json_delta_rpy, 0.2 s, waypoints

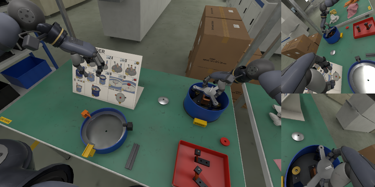R 660 -149 967, -3 0 -100, 73 68 -2, 52, tips 15 13 124, 24 80 125, 6 80 125, -10 43 56, -22 42 51. L 419 329 1130, 0 0 -100, -57 82 0, 26, tips 15 -26 124, 24 -67 125, 7 -67 125, -10 -40 66, -22 -39 59. Base. Head 20 48. Camera 125 27 1438, 63 23 -74, 34 -94 0

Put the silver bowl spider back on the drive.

{"right": {"position": {"x": 0.2, "y": 0.1, "z": -4.1}, "rotation": {"roll": 0.0, "pitch": -0.1, "yaw": 0.0}, "grip": 0.39, "thumb": {"thumb_x": 3.1, "thumb_y": 36.9, "thumb_z": -9.9}, "index": {"index_x": -2.2, "index_y": -20.0, "index_z": -4.0}, "middle": {"middle_x": -0.1, "middle_y": -18.1, "middle_z": -5.0}, "ring": {"ring_x": -0.2, "ring_y": 0.3, "ring_z": -0.1}, "little": {"little_x": 0.7, "little_y": -0.8, "little_z": 0.7}}, "left": {"position": {"x": -0.3, "y": 0.1, "z": 0.2}, "thumb": {"thumb_x": 0.0, "thumb_y": 0.1, "thumb_z": -0.1}, "index": {"index_x": -0.8, "index_y": -0.2, "index_z": -0.1}, "middle": {"middle_x": 0.0, "middle_y": -0.1, "middle_z": -0.4}, "ring": {"ring_x": 0.0, "ring_y": 0.0, "ring_z": -0.7}, "little": {"little_x": 0.2, "little_y": 0.0, "little_z": 0.1}}}
